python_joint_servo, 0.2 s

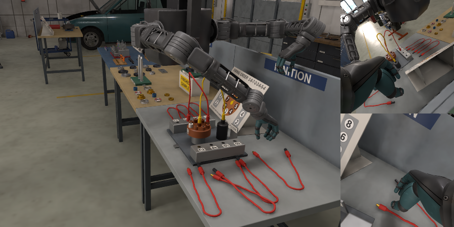R joints 93 6 -130 70 -30 25 132, 540 79 910, -13 4 -99, 27 96 0, 25, tips 15 27 124, 21 66 125, 4 67 125, -12 68 121. L joints 90 67 -81 100 -59 100 106, 435 319 1156, -5 19 -98, 42 89 15, 28, tips 15 -25 125, 21 -69 126, 4 -68 126, -12 -68 122. Torso joints 430. Base. Camera 1257 -915 1500, -76 52 -39, 56 83 2
right.servo_j([1.618, 0.109, -2.272, 1.223, -0.524, 0.441, 2.303])
right.gripper.move(0.025)
right.move_thumb(0.015, 0.027, 0.124)
right.move_index(0.021, 0.066, 0.125)
right.move_middle(0.004, 0.067, 0.125)
right.move_ring(-0.012, 0.068, 0.121)
left.servo_j([1.562, 1.163, -1.410, 1.743, -1.031, 1.740, 1.848])
left.gripper.move(0.028)
left.move_thumb(0.015, -0.025, 0.125)
left.move_index(0.021, -0.069, 0.126)
left.move_middle(0.004, -0.068, 0.126)
left.move_ring(-0.012, -0.068, 0.122)
torso.move(0.430)
base.move(0.000, 0.000, 0.000)

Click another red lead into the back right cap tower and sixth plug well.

right.servo_j([1.633, 0.112, -2.274, 1.235, -0.520, 0.441, 2.308])
right.gripper.move(0.026)
right.move_middle(0.004, 0.068, 0.125)
left.servo_j([1.567, 1.161, -1.400, 1.740, -1.026, 1.751, 1.854])
left.move_thumb(0.014, -0.024, 0.125)
left.move_middle(0.004, -0.069, 0.126)
left.move_ring(-0.013, -0.069, 0.122)
torso.move(0.410)
base.move(0.000, 0.000, -0.001)
